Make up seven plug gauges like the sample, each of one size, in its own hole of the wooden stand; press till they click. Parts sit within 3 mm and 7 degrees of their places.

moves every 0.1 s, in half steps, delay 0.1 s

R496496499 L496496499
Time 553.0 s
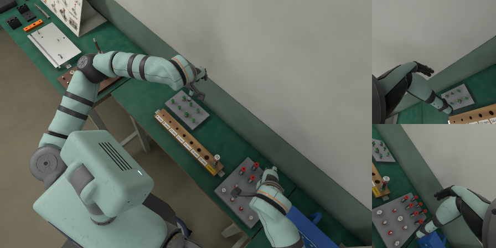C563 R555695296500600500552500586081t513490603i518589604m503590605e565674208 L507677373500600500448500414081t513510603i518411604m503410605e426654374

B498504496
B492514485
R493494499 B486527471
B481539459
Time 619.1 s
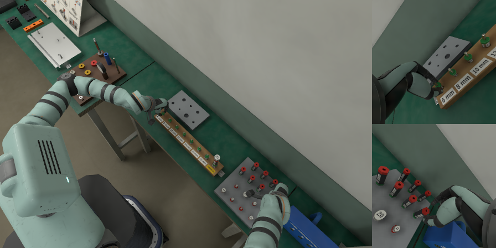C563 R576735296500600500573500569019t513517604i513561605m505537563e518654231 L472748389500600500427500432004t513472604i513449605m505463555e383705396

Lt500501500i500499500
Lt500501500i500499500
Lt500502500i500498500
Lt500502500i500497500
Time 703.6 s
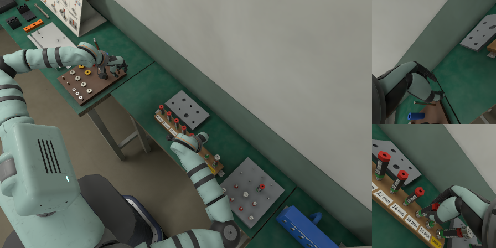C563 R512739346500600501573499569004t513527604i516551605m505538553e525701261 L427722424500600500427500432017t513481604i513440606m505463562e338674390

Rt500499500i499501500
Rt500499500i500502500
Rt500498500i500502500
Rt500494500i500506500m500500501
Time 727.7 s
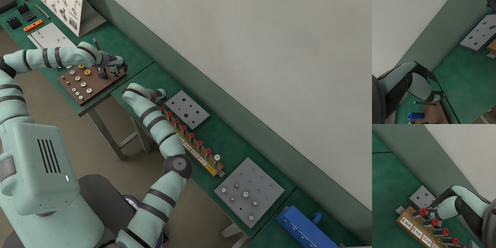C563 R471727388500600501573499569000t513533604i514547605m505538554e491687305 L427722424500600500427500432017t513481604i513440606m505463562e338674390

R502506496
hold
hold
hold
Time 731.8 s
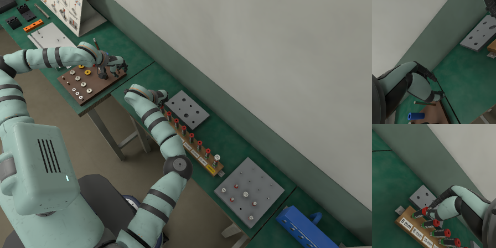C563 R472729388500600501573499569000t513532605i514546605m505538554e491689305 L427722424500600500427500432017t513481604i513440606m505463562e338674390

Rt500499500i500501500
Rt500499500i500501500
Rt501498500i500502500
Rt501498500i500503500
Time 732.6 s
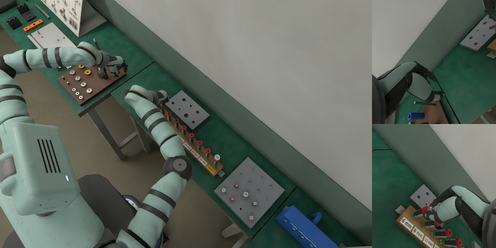C563 R472730388500600501573499569007t513526605i513553606m505537556e491689305 L427722424500600500427500432017t513481604i513440606m505463562e338674390

Rm500500502
Rm500500502
hold
Rm500500502
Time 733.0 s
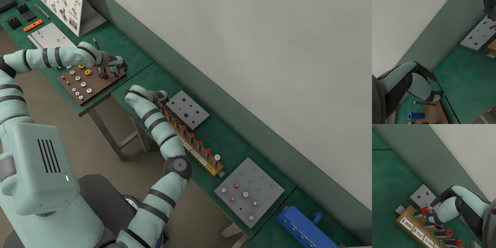C563 R472730388500600501573499569011t513523605i513556606m505537559e491689305 L427722424500600500427500432017t513481604i513440606m505463562e338674390

hold
Rm500500502
Rm500500502
R500494496t500499500i500501500
R506474489
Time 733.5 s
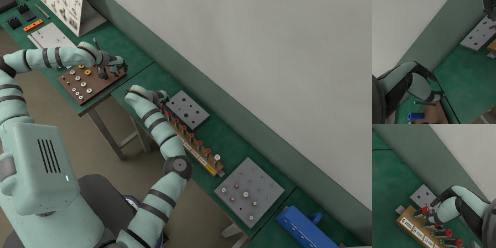C563 R472730388500600501573499569011t513523605i513556606m506537561e491689305 L427722424500600500427500432017t513481604i513440606m505463562e338674390

R516458479
R538464457
R559480434
R571490425
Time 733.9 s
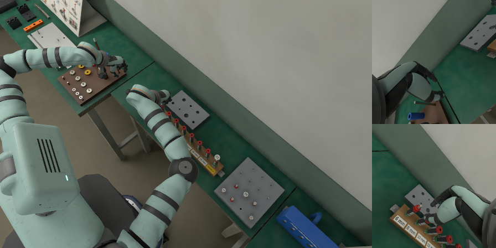C563 R476724383500600501573499569012t513522605i513557606m506537562e498687301 L427722424500600500427500432017t513481604i513440606m505463562e338674390

R573496422
R570498422
R570498422
R572498423
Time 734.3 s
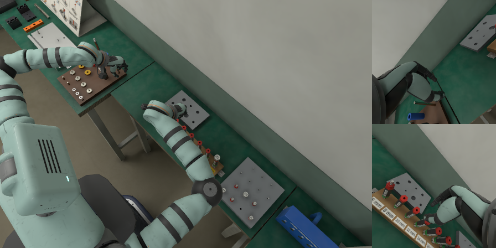C563 R492723367500600502573499569012t513522605i513557606m506537562e514688286 L427722424500600500427500432017t513481604i513440606m505463562e338674390

R572500423
R573500422
R573498422
R573500422
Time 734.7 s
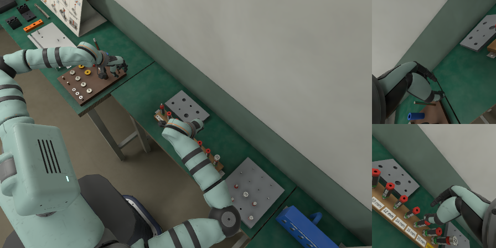C563 R510723348500600502573499569012t513522605i513557606m506537562e527689261 L427722424500600500427500432017t513481604i513440606m505463562e338674390

R570500422
R570500422
R572504423
R567518428
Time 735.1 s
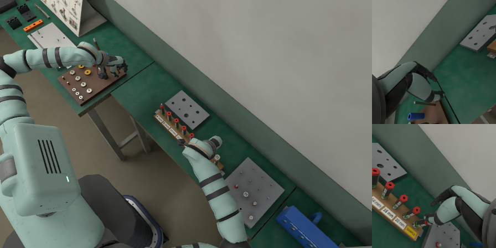C563 R524724333500600501573499569012t513522605i513557606m506537562e530689245 L427722424500600500427500432017t513481604i513440606m505463562e338674390

R564534430
R562548434
R559554439
R551554446
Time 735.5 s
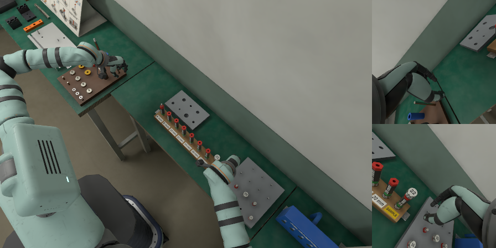C563 R539731318500600501573499569012t513522605i513557606m506537562e529690226 L427722424500600500427500432017t513481604i513440606m505463562e338674390

R540550456
R524544472
R509536489
R499522497
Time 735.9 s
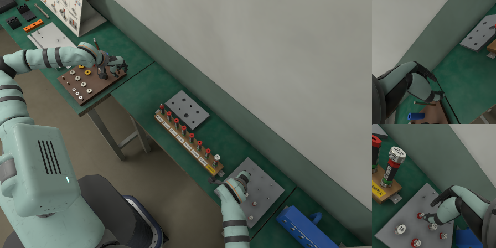C563 R548743309500600501573500569012t513522605i513557606m506537562e527693217 L427722424500600500427500432017t513481604i513440606m505463562e338674390

R498508499
R498500499
hold
hold
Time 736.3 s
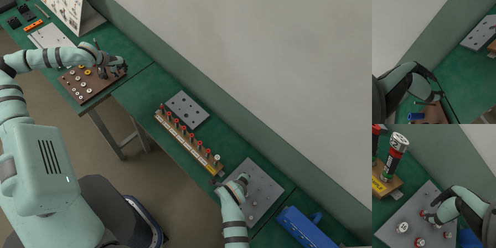C563 R548747308500600501573500569012t513522605i513557606m506537562e526695217 L427722424500600500427500432017t513481604i513440606m505463562e338674390

hold
hold
R497496501
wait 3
R499516497
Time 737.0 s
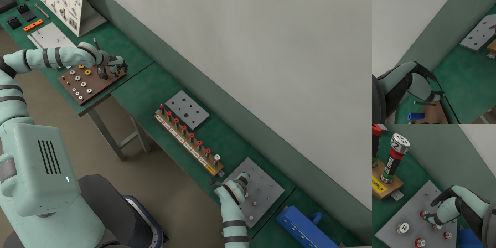C563 R548746309500600501573500569012t513522605i513557606m506537562e526695217 L427722424500600500427500432017t513481604i513440606m505463562e338674390

R499530497t500502500i500498500
R499520497
R499508497
R498500499
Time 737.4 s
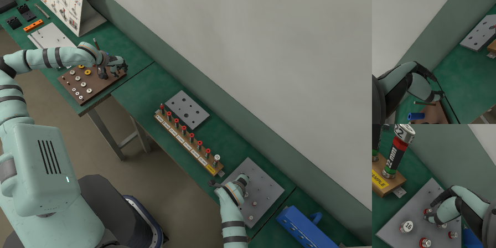C563 R548751309500600501573500569010t513523605i513556606m506537562e526698218 L427722424500600500427500432017t513481604i513440606m505463562e338674390

hold
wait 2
R496496498
R493494496t500503500i500496500
Rt500506500i500494500
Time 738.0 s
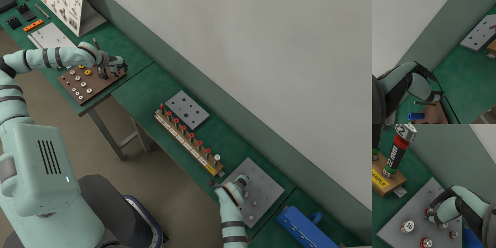C563 R547751309500600501573500569009t513524605i513555606m506537562e526698218 L427722424500600500427500432017t513481604i513440606m505463562e338674390

Ri500494500
Rt500506500i501494500
Rt500506500i501494500
Rt500506499i501493499
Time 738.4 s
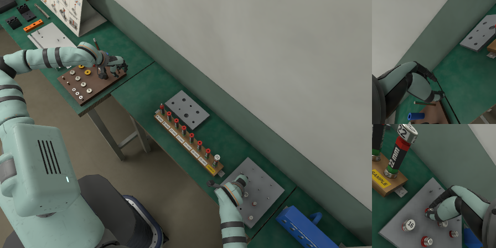C563 R547751308500600501573499569001t513530605i513549606m506537562e526698217 L427722424500600500427500432017t513481604i513440606m505463562e338674390

Rt500504498i500495498
Rt500508496i501491496m500500498
Rt501509496m500500497
Rt501510497i501491497
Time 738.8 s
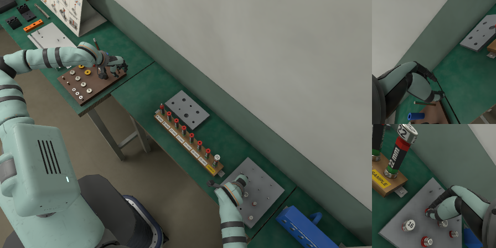C563 R547751308500600501573500569000t512531605i513547606m506537562e526698217 L427722424500600500427500432017t513481604i513440606m505463562e338674390

Rm500500497
Ri502491497
hold
R499494497m500500497
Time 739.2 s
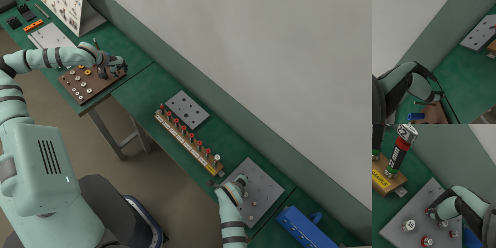C563 R547751308500600501573499569000t512532604i513547606m506537558e526698217 L427722424500600500427500432017t513481604i513440606m505463562e338674390

R499482497
R498466499
R497450501t502509497m500500498
R494438503
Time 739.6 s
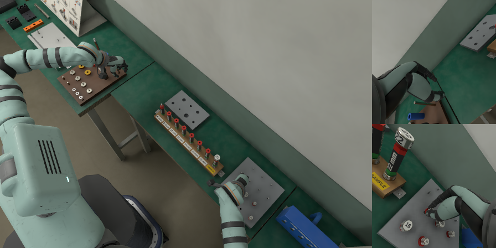C563 R547748308500600501573499569000t512532604i514547606m506537555e526696217 L427722424500600500427500432017t513481604i513440606m505463562e338674390

R480428516
R467420530m500501499
R459418541
R452422549
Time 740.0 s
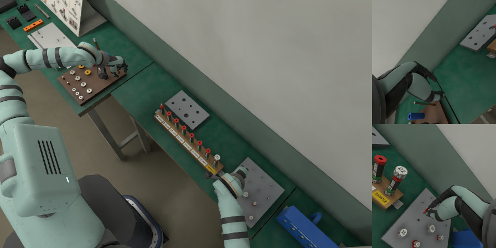C563 R543732312500600501573499569000t513532604i514547606m506537553e528689220 L427722424500600500427500432017t513481604i513440606m505463562e338674390

R449428552
R444434556
R437454561
R431478567
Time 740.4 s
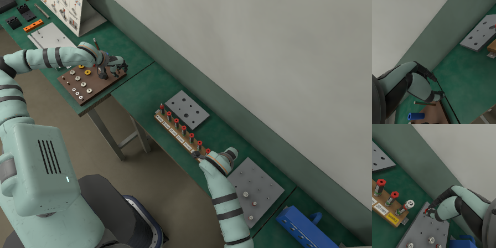C563 R532717324500600501573499569000t513532604i514547606m506538553e530684235 L427722424500600500427500432017t513481604i513440606m505463562e338674390

R430490573
R430496573
R428498572t503509498
R426498571
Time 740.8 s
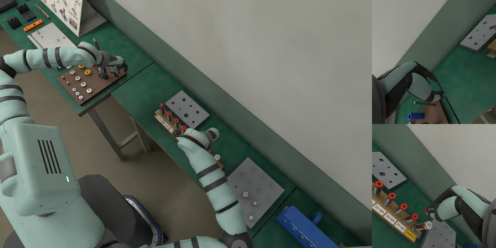C563 R517714341500600500573500568000t513532604i514547606m506538553e528682256 L427722424500600500427500432017t513481604i513440606m505463562e338674390

R427498570
R429498570
R430498573
R431498571
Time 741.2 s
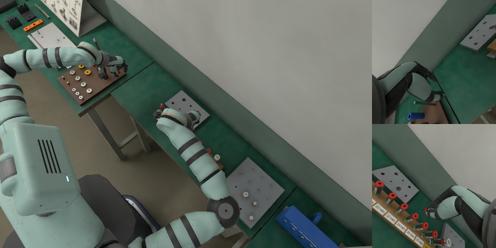C563 R499715360500600500573500568000t514531605i514547606m506538553e518680281 L427722424500600500427500432017t513481604i513440606m505463562e338674390

R429498570
R431502567
R444518556
R460534540
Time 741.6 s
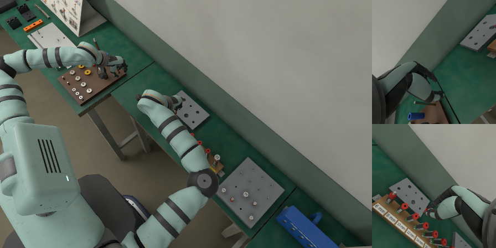C563 R485715374500600500573500568000t514531605i514547606m506538553e507679294 L427722424500600500427500432017t513481604i513440606m505463562e338674390

R479540521
R495536504
R502522496
R502508496
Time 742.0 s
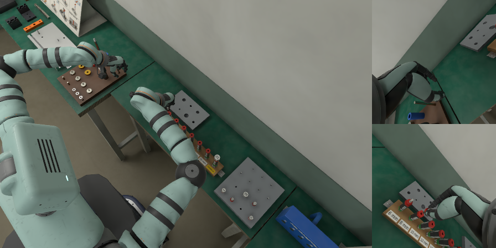C563 R479724380500600500573500569000t514531605i514547606m506538553e501684299 L427722424500600500427500432017t513481604i513440606m505463562e338674390

hold
hold
hold
hold
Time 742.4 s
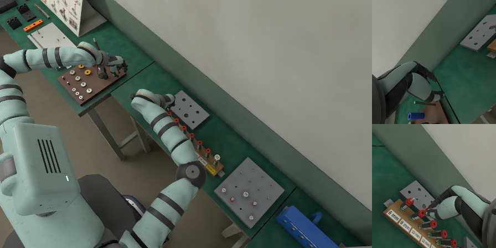C563 R479725380500600501573499569000t514531605i514547606m506538553e501684299 L427722424500600500427500432017t513481604i513440606m505463562e338674390

hold
hold
R500496496
R501496494
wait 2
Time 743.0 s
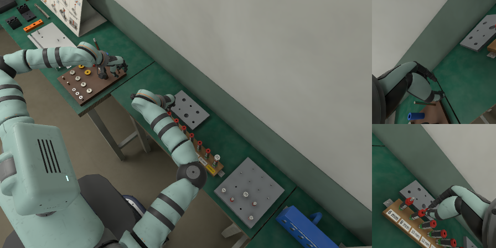C563 R480725380500600501573499569000t514531605i514547606m506538553e502684299 L427722424500600500427500432017t513481604i513440606m505463562e338674390

hold
R499502497
R499506497
R499506497
R499504497
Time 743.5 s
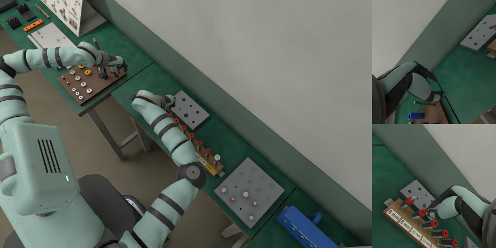C563 R480726380500600501573500569000t514531605i514547606m506538553e501685299 L427722424500600500427500432017t513481604i513440606m505463562e338674390

R500506496
R500506496
hold
R501504498
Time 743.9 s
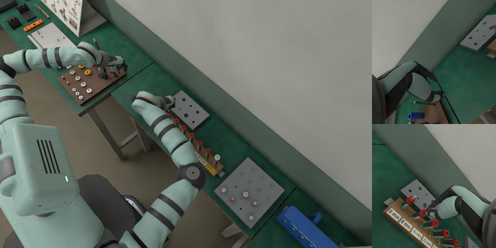C563 R480727380500600501573499569000t514532605i514547606m506538553e501686299 L427722424500600500427500432017t513481604i513440606m505463562e338674390

hold
hold
R499496497
R499488497
